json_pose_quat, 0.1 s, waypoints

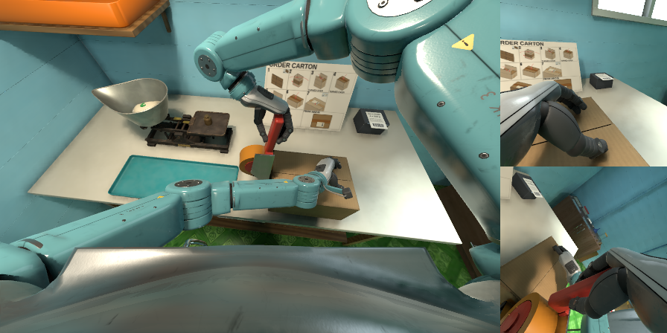R 406 -61 321, -30 -12 -95, -11 -98 16, 18, tips 14 27 125, 21 58 124, 4 62 125. L 375 -304 149, 0 -72 -69, -98 12 -12, 64, tips 21 -10 125, 21 -88 126, 5 -90 125. Base. Head 0 58. Camera 104 1 660, 52 0 -85, 0 -100 0
{"right": {"position": [0.406, -0.061, 0.321], "rotation": [0.071, 0.985, -0.067, -0.145], "gripper": 0.018, "thumb": [0.014, 0.027, 0.125], "index": [0.021, 0.058, 0.124], "middle": [0.004, 0.062, 0.125]}, "left": {"position": [0.375, -0.304, 0.149], "rotation": [0.253, 0.590, -0.705, 0.300], "gripper": 0.064, "thumb": [0.021, -0.010, 0.125], "index": [0.021, -0.088, 0.126], "middle": [0.005, -0.090, 0.125]}, "base": [0.000, 0.000, 0.000], "head": [0.000, 1.019]}

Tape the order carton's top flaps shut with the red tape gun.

{"right": {"position": [0.406, -0.072, 0.320], "rotation": [0.076, 0.984, -0.071, -0.142], "gripper": 0.003, "thumb": [0.020, 0.057, 0.113], "index": [0.020, 0.047, 0.120], "middle": [0.004, 0.054, 0.122]}, "left": {"position": [0.374, -0.302, 0.143], "rotation": [0.248, 0.600, -0.701, 0.297], "gripper": 0.069, "thumb": [0.015, -0.005, 0.125], "index": [0.021, -0.087, 0.126], "middle": [0.005, -0.089, 0.126]}, "head": [0.016, 1.019]}
